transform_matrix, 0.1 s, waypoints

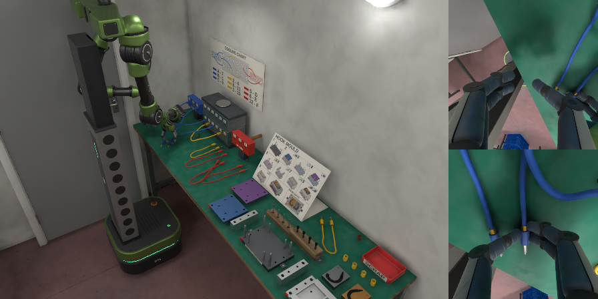R 297 33 835, -5 -6 -100, 79 -62 0, 8, tips 0 -11 142, 12 14 144, -12 15 145. L 223 158 928, -25 6 -97, 84 -49 -25, 29, tips 0 23 145, 12 -22 146, -12 -22 147. Base. Camera -433 -1836 2150, 43 70 -57, 85 -53 -1
right matrix: 0.616 0.786 -0.048 0.297 0.784 -0.618 -0.059 0.033 -0.076 -0.001 -0.997 0.835; gripper: 0.008; thumb: 0.000 -0.011 0.142; index: 0.012 0.014 0.144; middle: -0.012 0.015 0.145
left matrix: 0.489 0.835 -0.251 0.223 0.869 -0.492 0.056 0.158 -0.077 -0.245 -0.966 0.928; gripper: 0.029; thumb: 0.000 0.023 0.145; index: 0.012 -0.022 0.146; middle: -0.012 -0.022 0.147
base: 0.000 0.000 0.000

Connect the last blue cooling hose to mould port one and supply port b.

right matrix: 0.615 0.787 -0.053 0.296 0.785 -0.617 -0.061 0.033 -0.081 -0.005 -0.997 0.834; gripper: 0.000; thumb: 0.000 0.002 0.136; index: 0.012 0.002 0.140; middle: -0.012 0.002 0.140
left matrix: 0.489 0.835 -0.251 0.222 0.869 -0.492 0.056 0.158 -0.077 -0.245 -0.966 0.927; gripper: 0.028; middle: -0.012 -0.023 0.147
